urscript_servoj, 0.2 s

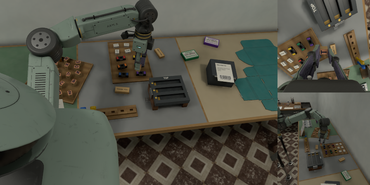R joints -8 110 86 83 -113 -99 36, 661 -315 138, -7 4 -100, -91 40 8, 23. Torso joints 606. Base. Camera -33 -188 865, 59 -12 -80, -11 -99 7
servoj([-0.1463, 1.9241, 1.4972, 1.4505, -1.9792, -1.7363, 0.6369])
rq_move(206)
set_torso([0.606])
set_base([0.000, 0.000, 0.0000])

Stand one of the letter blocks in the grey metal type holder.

servoj([0.0111, 1.9332, 1.5371, 1.3638, -2.0147, -1.7175, 0.4001])
rq_move(216)
set_base([0.000, 0.000, -0.0001])
